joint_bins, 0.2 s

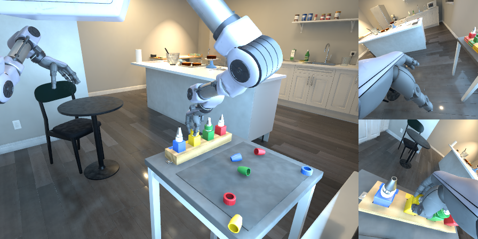R joints -43 31 114 30 -31 -8, 239 -360 957, 0 2 -100, 96 29 0, 24, tips 15 28 123, 22 61 124, 5 73 126, -12 43 56, -28 40 51. L joints 9 12 114 48 -95 -16, 459 198 1146, -18 -26 -95, -77 64 -3, 96, tips 15 12 123, 26 -105 124, 5 -106 125, -16 -106 122, -40 -102 103. Torso joints 713. Base. Camera -582 -148 1347, 92 -17 -37, -18 -98 1

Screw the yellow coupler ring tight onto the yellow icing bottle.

128 128 128 128 128 128 70 128 126 128 128 131 128 128 130 128 128 128 128 128 128 128 128 128 128 128 128 128 255 128 128 128 128 128 128 128 128 128 128 128 128 128 128 128 128 128 128 128
